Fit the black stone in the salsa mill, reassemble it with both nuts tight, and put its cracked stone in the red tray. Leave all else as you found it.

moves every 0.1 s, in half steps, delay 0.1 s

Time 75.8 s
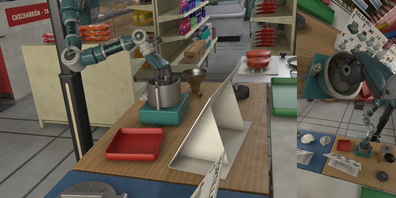C521 R504607579500600500571500430027t515526624i524568625m506569625r490540563l479540557e405576600

R500446502r500500497l500500498
R498430502r500500497l500500498
R498428502
R498420502t503537484i497478492r500501497l500501498
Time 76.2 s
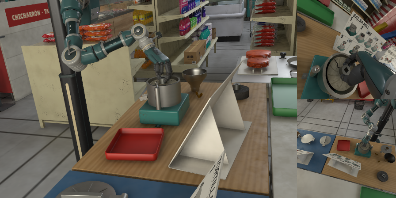C521 R504600579499600500571501430026t516526624i524568626m504568626r490540560l479540555e406575599

R498416500
R497418495500502498500
R488424476500504500500r500501499l500501498
R478426452500506500500e500464467
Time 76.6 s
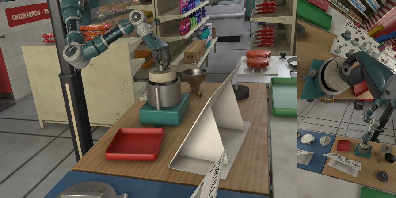C521 R504585578500600500571500429026t516526624i524568626m504567626r490541557l478541553e410571595

R464442425500508500500e481464466
R456464411500508500500r499501499e468472472
R453488405500510500500e465480482
R453504405498510500500e466486488
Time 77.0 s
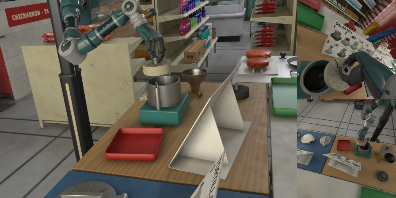C521 R497574563500600500567500426026t516526624i524567626m504567626r490542556l478542551e406564589

R457518407498510500500e469492493
R457526409498510500500e474496496
R456534413498510500500e478498498
R458542416498512500500e484498499
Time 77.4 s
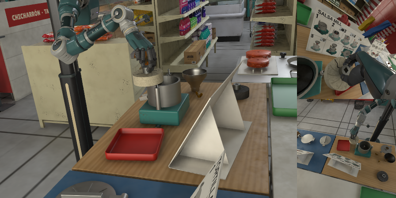C521 R487579542500600500561500421026t516526624i524567626m504567626r489542556l478542551e399562588

R461550420498512500500t502537484r500501500e492500501
R464558425498510500500e498502502
R467568433498510500500e504504503
R470574440498510500500
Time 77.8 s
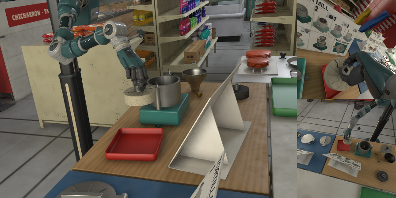C521 R479591524500600500555500416026t515526624i524567626m504567626r490543556l478542551e397563588

R474582451498508500500
R480584462498508500500
R487576480
R495556491498504500500
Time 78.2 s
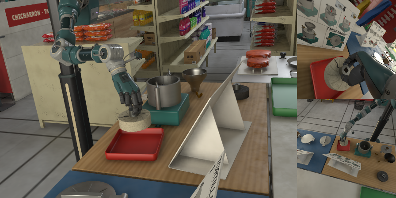C521 R473611512500600501549501413026t515526624i524567626m504567626r490543556l478542551e399565590

R498532500
R499512504
hold
hold
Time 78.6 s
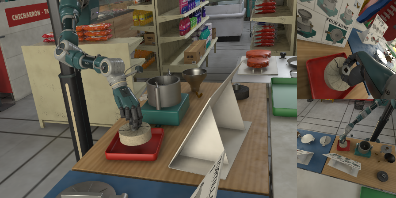C521 R472621510500600500547500412026t515526624i524567626m504567626r490543556l478542551e402567591

hold
hold
hold
R497488504
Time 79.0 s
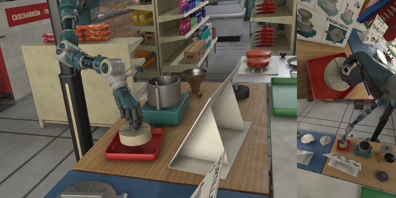C521 R473621510500600500547500412026t515526624i524567626m504567626r490543556l478542551e402567591

hold
Rt502537484
hold
hold
